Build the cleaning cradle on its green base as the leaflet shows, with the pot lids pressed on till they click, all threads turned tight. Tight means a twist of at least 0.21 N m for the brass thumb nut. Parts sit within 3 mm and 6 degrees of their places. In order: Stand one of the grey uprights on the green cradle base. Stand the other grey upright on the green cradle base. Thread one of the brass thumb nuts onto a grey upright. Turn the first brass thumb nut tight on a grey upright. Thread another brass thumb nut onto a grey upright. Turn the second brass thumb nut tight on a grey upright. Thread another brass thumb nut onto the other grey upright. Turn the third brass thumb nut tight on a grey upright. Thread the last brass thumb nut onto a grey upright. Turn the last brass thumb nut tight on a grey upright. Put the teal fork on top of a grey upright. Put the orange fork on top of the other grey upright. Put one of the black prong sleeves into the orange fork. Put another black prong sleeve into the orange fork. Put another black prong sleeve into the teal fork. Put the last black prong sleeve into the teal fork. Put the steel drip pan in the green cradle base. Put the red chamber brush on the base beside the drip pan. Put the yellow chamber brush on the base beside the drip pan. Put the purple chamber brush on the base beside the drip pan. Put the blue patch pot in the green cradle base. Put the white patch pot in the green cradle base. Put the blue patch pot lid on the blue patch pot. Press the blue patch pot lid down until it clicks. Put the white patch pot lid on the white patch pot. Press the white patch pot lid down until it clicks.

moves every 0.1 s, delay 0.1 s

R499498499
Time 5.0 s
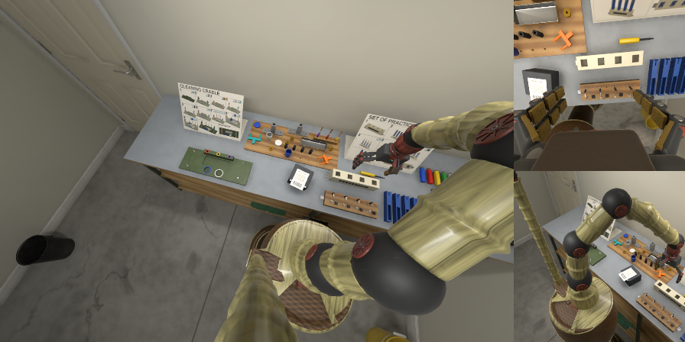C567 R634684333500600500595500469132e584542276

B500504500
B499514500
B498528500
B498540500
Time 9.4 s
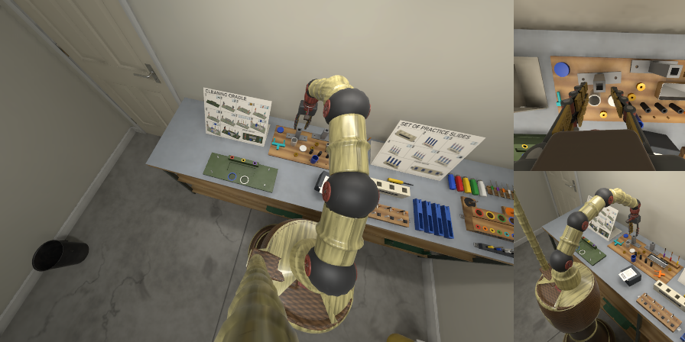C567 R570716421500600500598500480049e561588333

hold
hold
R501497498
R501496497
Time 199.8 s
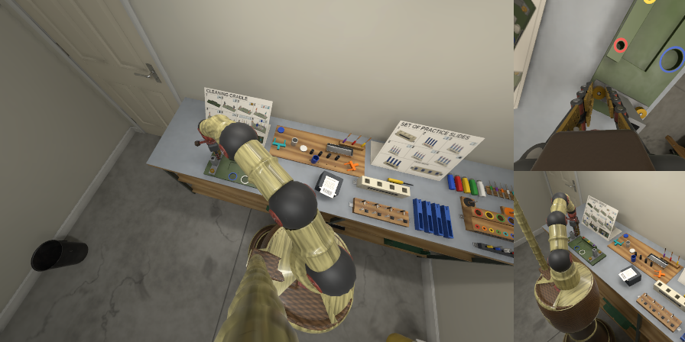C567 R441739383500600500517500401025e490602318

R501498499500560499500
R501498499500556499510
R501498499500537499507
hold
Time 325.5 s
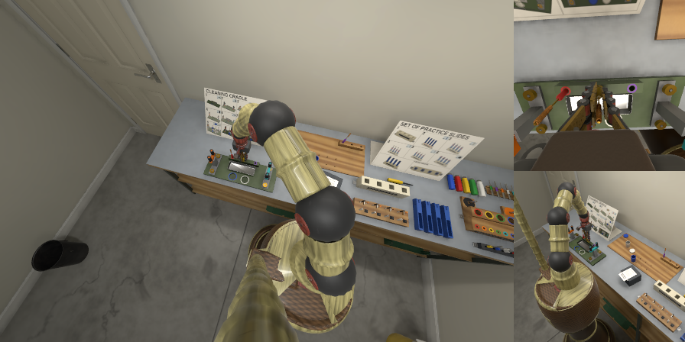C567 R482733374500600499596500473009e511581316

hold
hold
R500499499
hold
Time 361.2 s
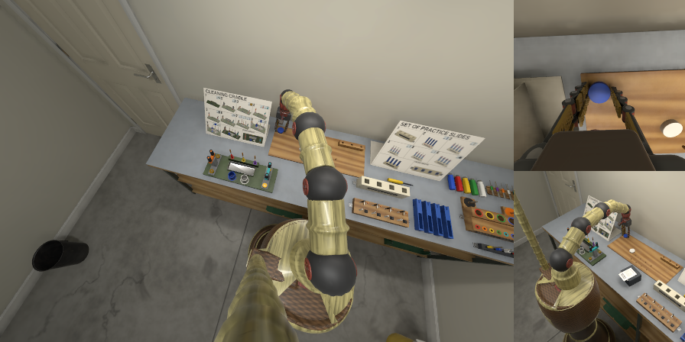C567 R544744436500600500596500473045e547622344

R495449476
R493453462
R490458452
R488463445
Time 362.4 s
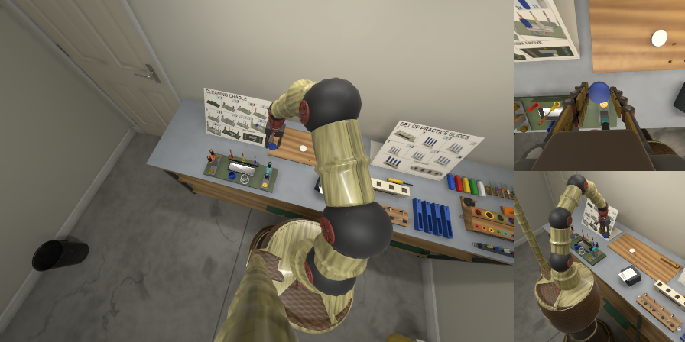C567 R520709378501600501596500473046e534560307

R446487458
R442489462500500501500
R439493466
R437497470
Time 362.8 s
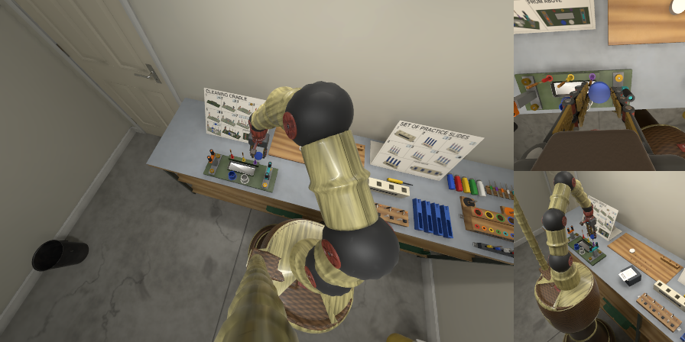C567 R501705364501600501596500473046e526556299

R436504474
R437512477
R447524481
R460534486500500501500
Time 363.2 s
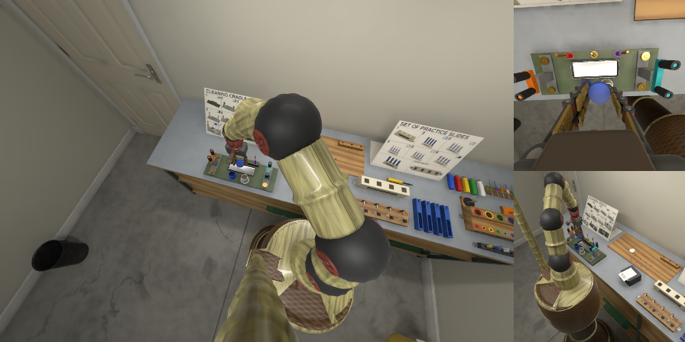C567 R476707354501600501596499473046e513558295

R477537492
R490533496
R498524498
R500516499
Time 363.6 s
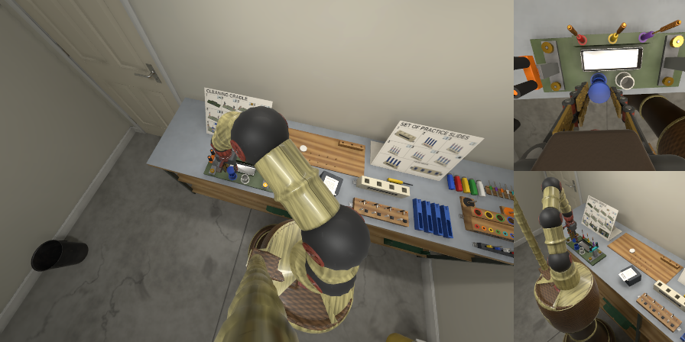C567 R465721350501600501596499473046e504568298

R500507499
R500502498
hold
hold
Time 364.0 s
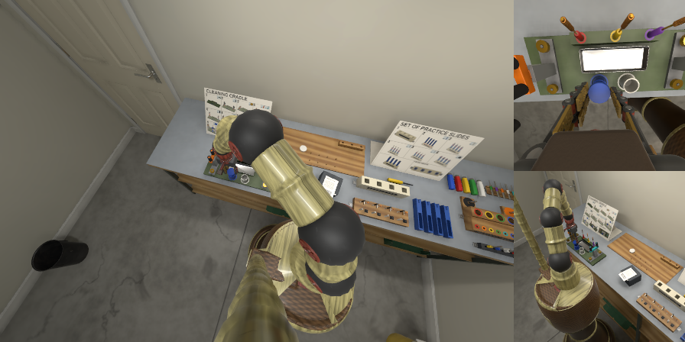C567 R464726350500600501596500473046e502571300

R502504501494500501500
R502509503489500503500
R502511505486500504500
R502509505487500504500
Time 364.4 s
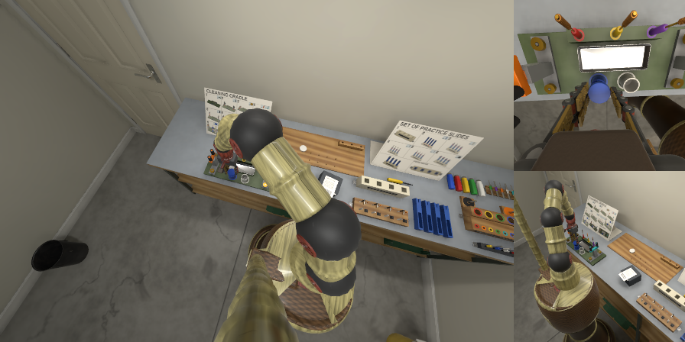C567 R465728351499600494596499473046e502574305

R501507502492500503500
R500505499
R500502495
R500500493502500500500
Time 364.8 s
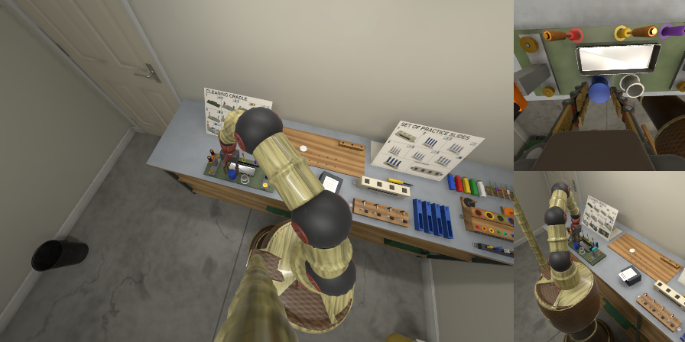C567 R465732351495598481596500473046e503580309

R500499494506500498500
R500500496510500497500
R500501496513500496500
R500501495513500497500
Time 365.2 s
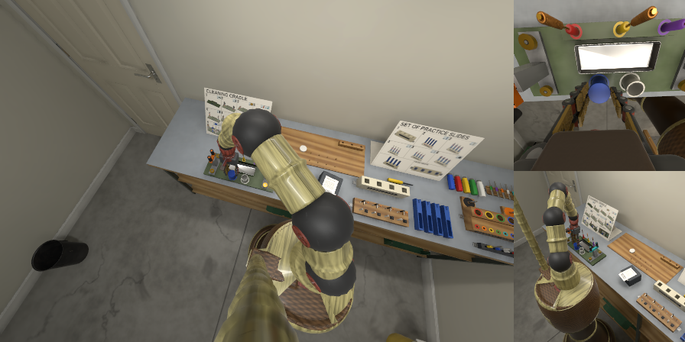C567 R465733350498600491596500473046e501578305

R500500496509500498500
R500498498
hold
hold
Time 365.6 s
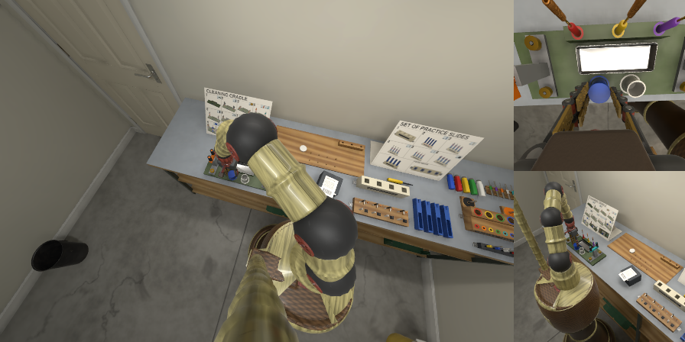C567 R464733350500600501596500473046e500576303

hold
R501500499
R501502500500500500510
R501502500
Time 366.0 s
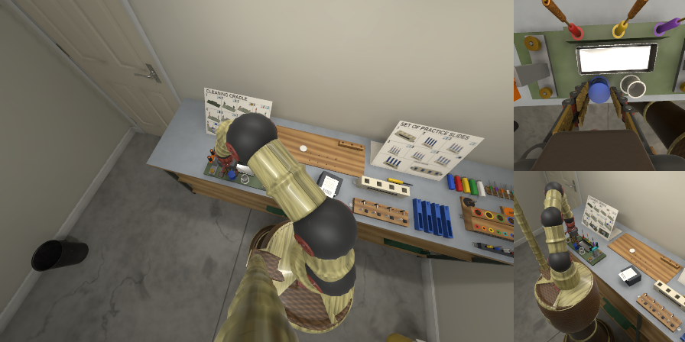C567 R464733350500600501596500473046e500576303

hold
hold
hold
hold
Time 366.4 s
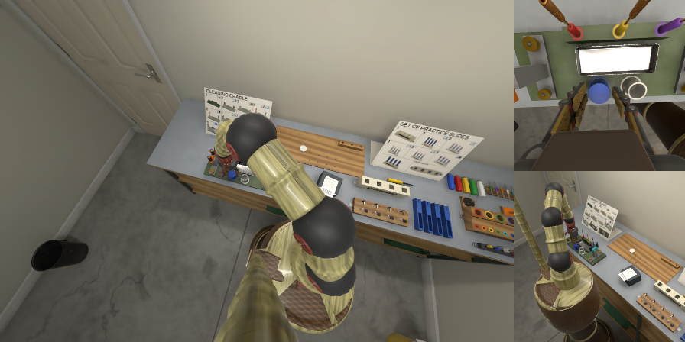C567 R465734350500600501596500473056e500577303

R501497498
R501491498
R500485498500500500467
R500487498
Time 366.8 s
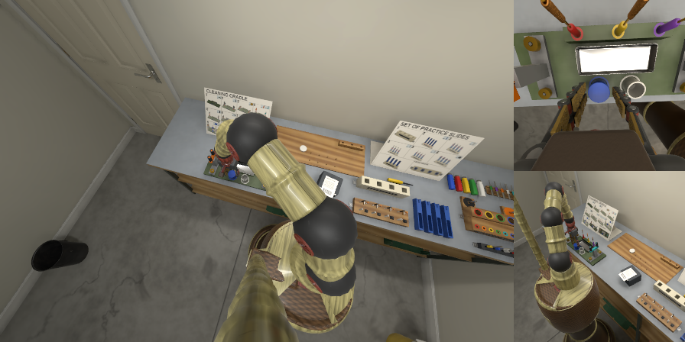C567 R465733350500600501596500473056e500577303

hold
hold
R500498499
hold
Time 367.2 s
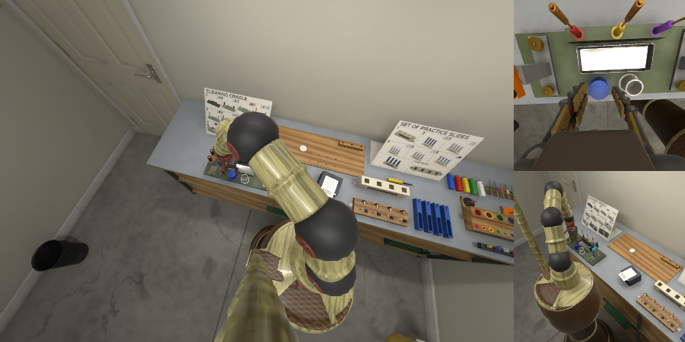C567 R464731350500600501596500473050e500575302

hold
hold
R501498499
hold
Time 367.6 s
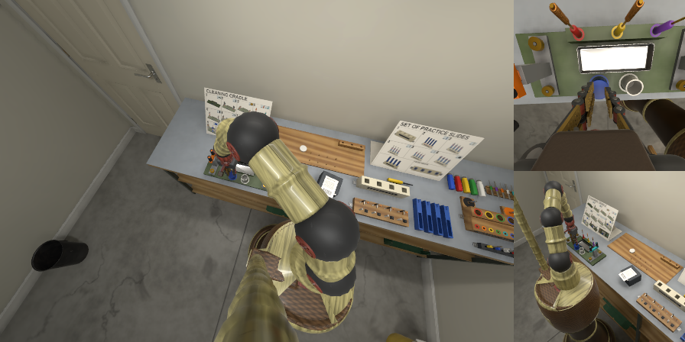C567 R464731350500600501596500473023e501574302

hold
R501501499
R501504499
hold
R500500499
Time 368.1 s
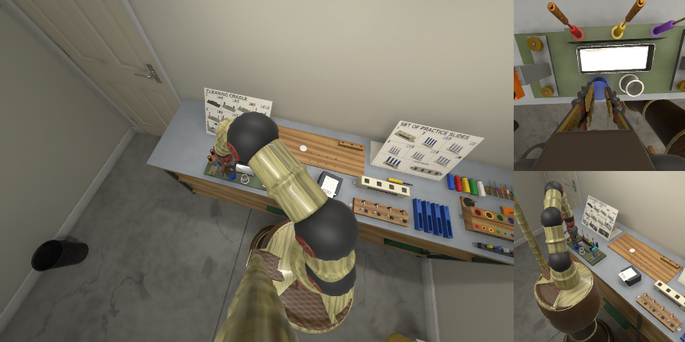C567 R465732350500600501596500473023e500575302

hold
hold
R501504498
R501508498
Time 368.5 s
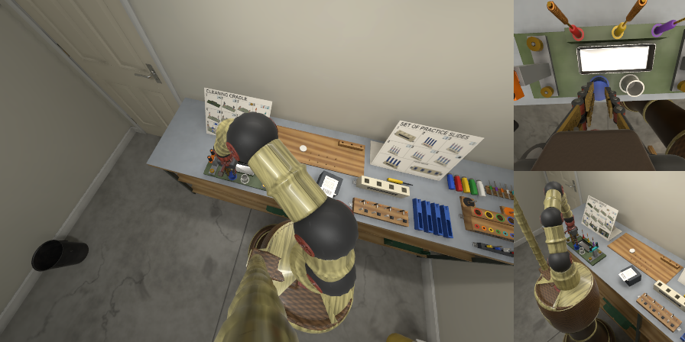C567 R464732350500600501596500473023e500576303

R501512498
R501515498
R501515498
R501513498
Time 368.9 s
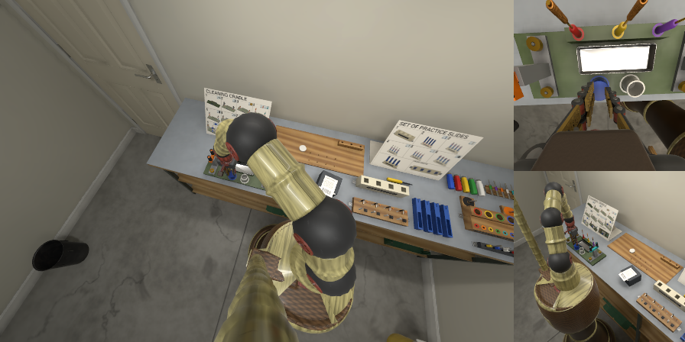C567 R463732352500600501596500473023e498577305

R501507498
R501501498
R501500498
Re493495506
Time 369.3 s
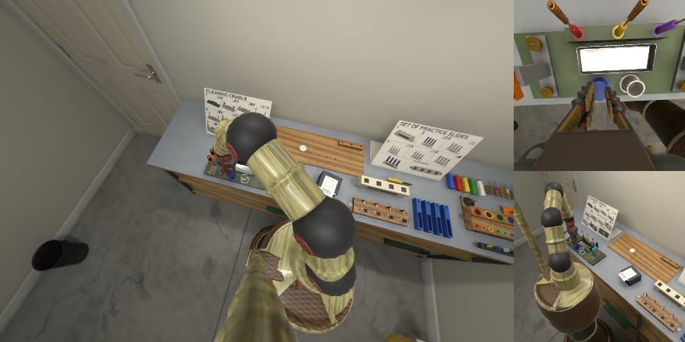C567 R464732351501600500596499473023e499576304

R502500497
hold
hold
R502483498
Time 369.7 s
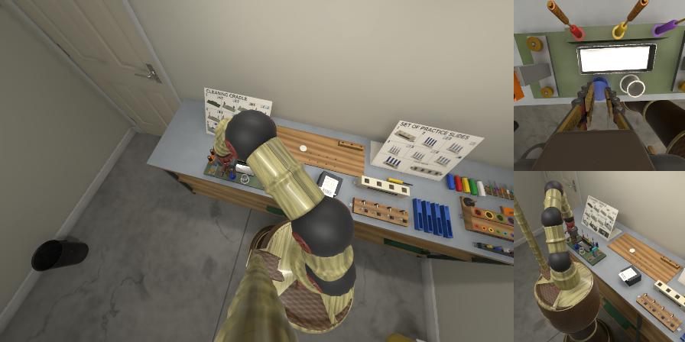C567 R464732350500600501596500473023e499575304

R505465500
R515451506
R529453509500500500540
R542460516500500500540
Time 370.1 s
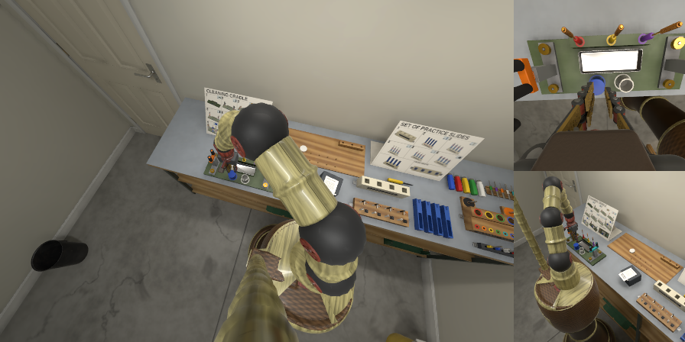C567 R469719351500600501596500473023e505567300

R550469521500500500540
R556479524499500499540
R558486525499500499539
R560491525
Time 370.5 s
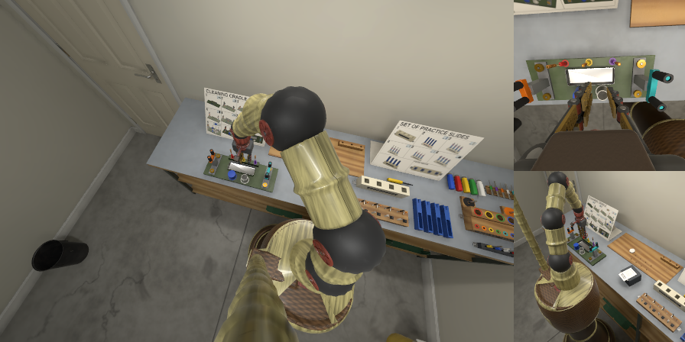C567 R488708360500600501596500473036e517558300

R561494525
R561497525
R561498525
R561499525
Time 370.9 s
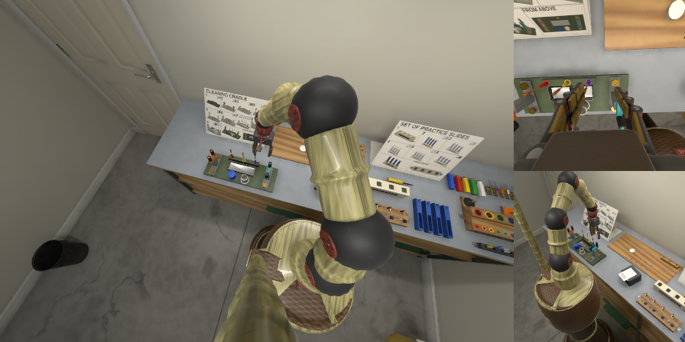C567 R515706372499600500596501473064e533557306

R561500525
R561500525
R561501525
R561503525
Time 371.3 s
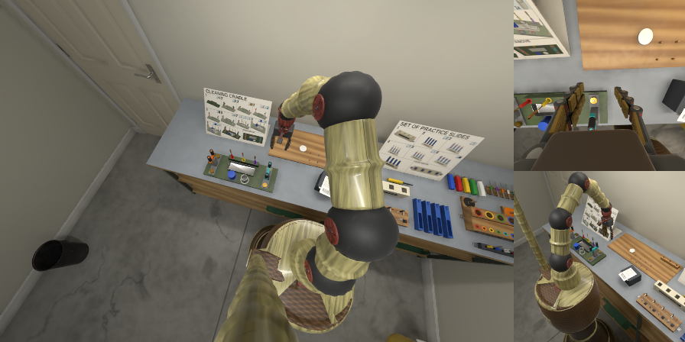C567 R537706381500600500596500473064e542559310

R561506525
R560510525
R558515524
R554524522
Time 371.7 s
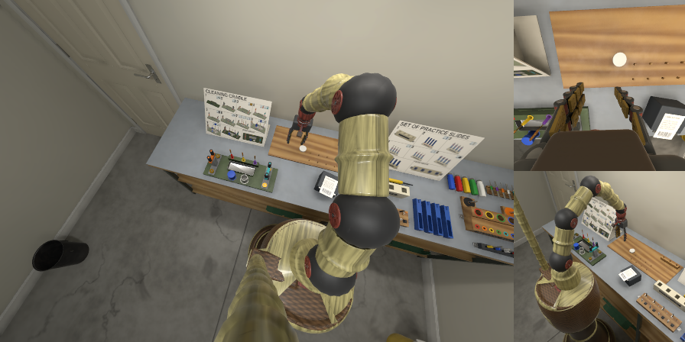C567 R561710391500600500596500473064e554565316

R548532520
R535539513
R521540507
R509532502
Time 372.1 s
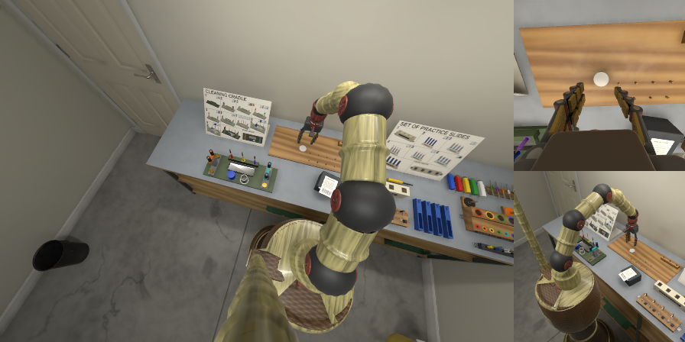C567 R578724398500600499596500473064e564578324

R502521500
R500509499
hold
hold
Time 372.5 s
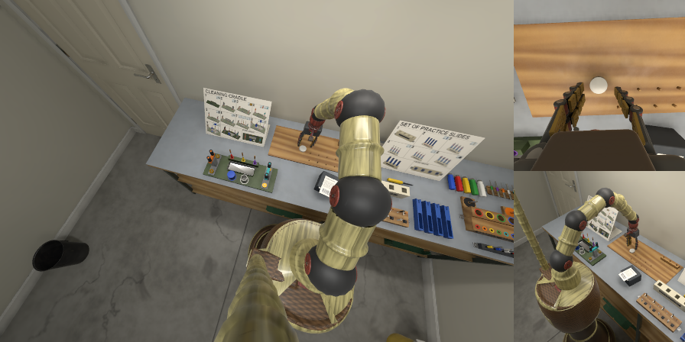C567 R579732399501600500596499473064e566585328

hold
R500511498
R499523498500500501476
R498529497
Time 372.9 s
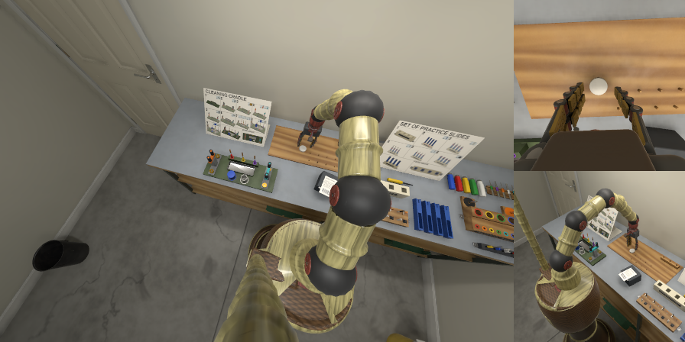C567 R579735399500600500596500473064e566586329

R500525499
R500515498
R501505498
hold
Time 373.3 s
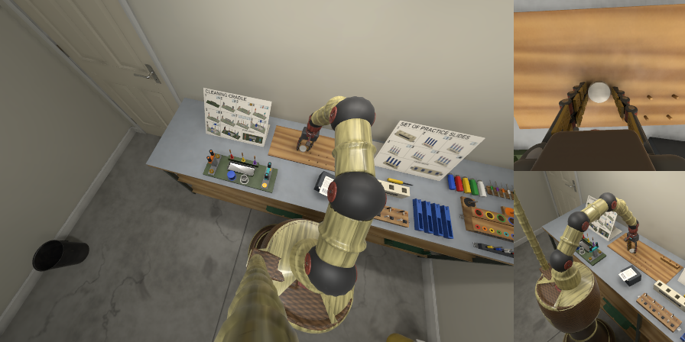C567 R578744399500600500596500473046e567594331

hold
hold
R500499499500500500492
R500496499
R499481498
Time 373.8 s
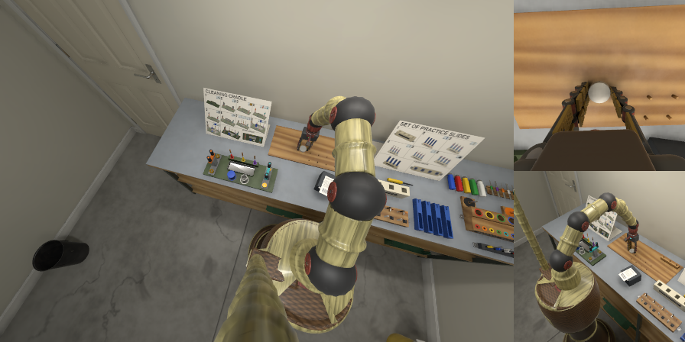C567 R578744399500600500596500473046e567594332

R497463496
R487449491
R476447484
R464451479
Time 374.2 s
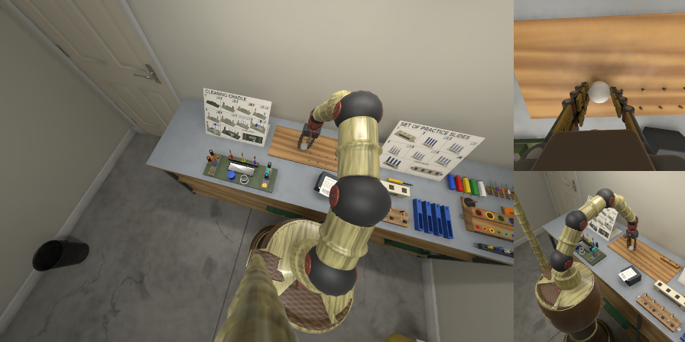C567 R576732397500600501596500473046e565584327

R457458475
R452466472
R449471470
R448475468
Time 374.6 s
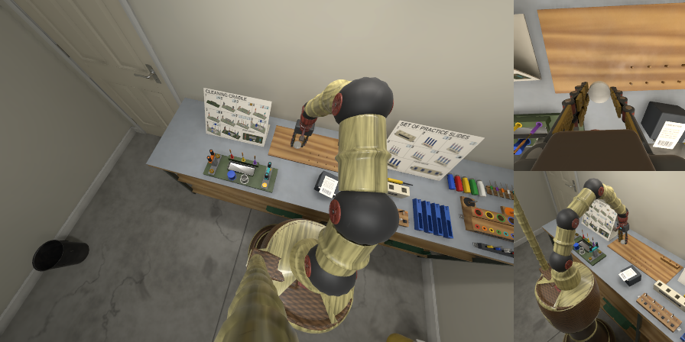C567 R557714387500600501596500473046e553564315

R447477468
R446480467
R445482467499500501504
R445484467
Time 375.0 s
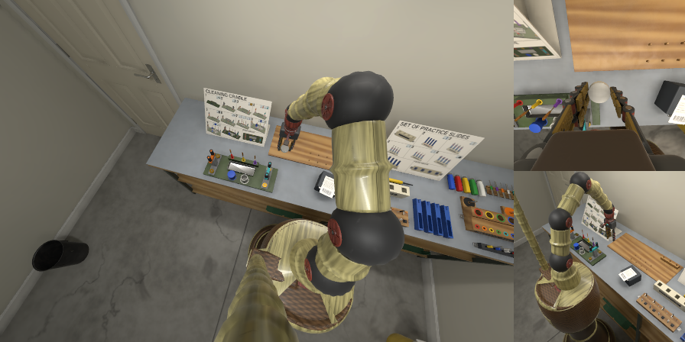C567 R536705375500600501596500473046e542555305

R444485467
R444488466
R444491466
R444497467
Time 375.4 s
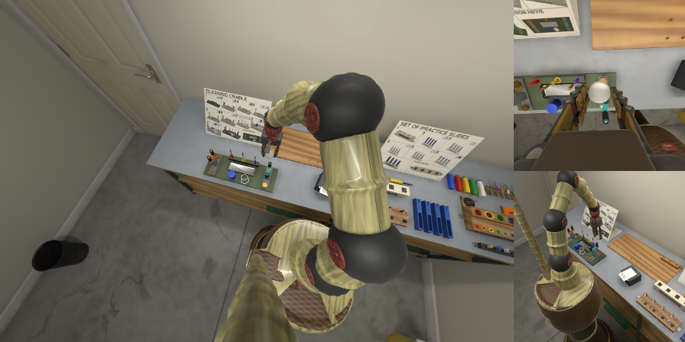C567 R516700363500600501596500473046e534551298

R445504467
R449516469
R454527472
R466540478
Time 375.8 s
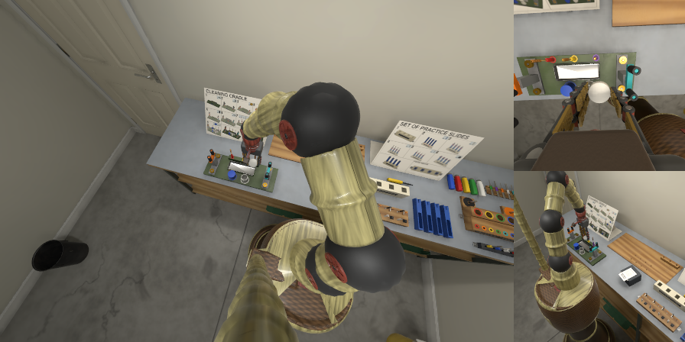C567 R492704350501600500596500473046e520553293

R477547485
R489542492
R496531496
R500518499
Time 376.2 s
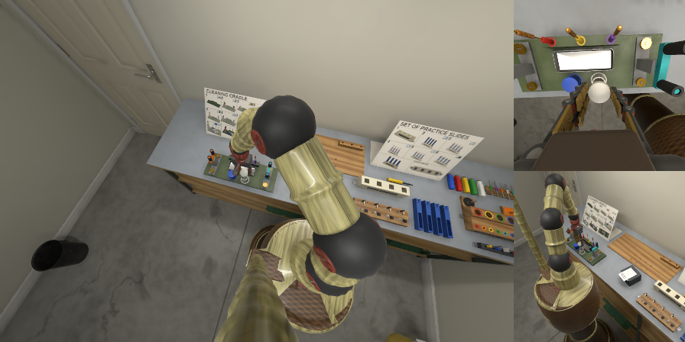C567 R484719345500600499596500473046e513561298

R501512497
R501506498
R500502498
hold
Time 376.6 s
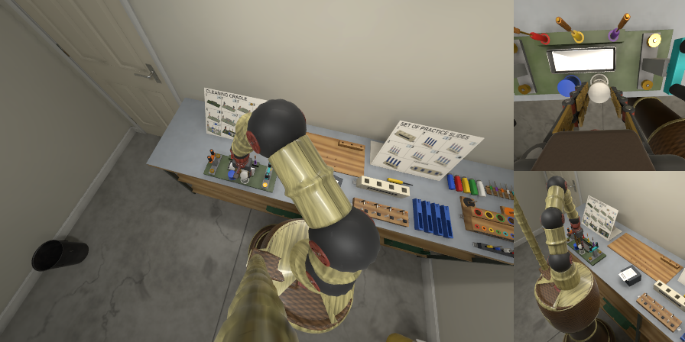C567 R483726344499600500596501473046e511565301

hold
R502503501495500501500
R502508503490500503500
R502511505487500504500
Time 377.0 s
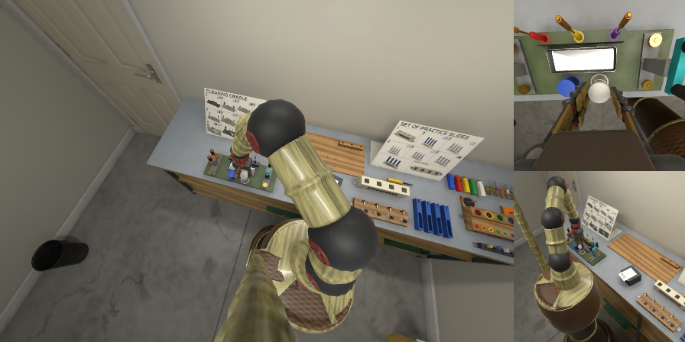C567 R484726345499600498596500473046e511566302

R501510504488500504500
R501508502492500503500
R501505498
R501502495
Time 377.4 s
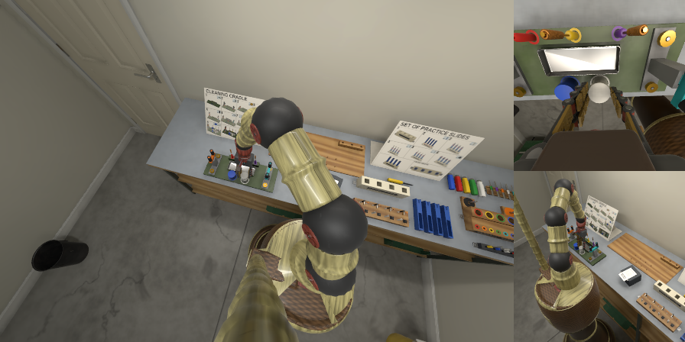C567 R484731346495598482596500474046e513574310

R500499494502501499500
R500500495506501498500
R500501496511500497500
R500501495513499496500
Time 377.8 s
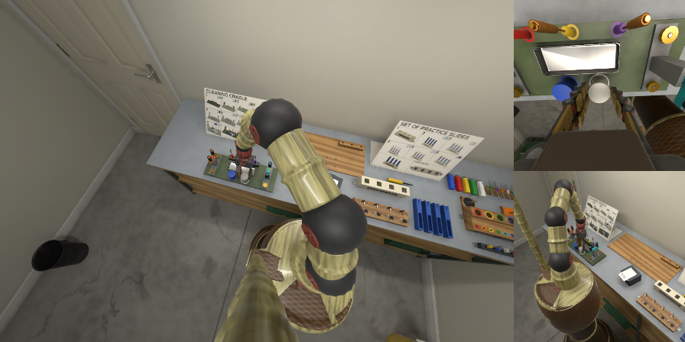C567 R484732345495599484596500473046e512573309

R499500495513500496500
R499499496509500498500
R500499498
hold
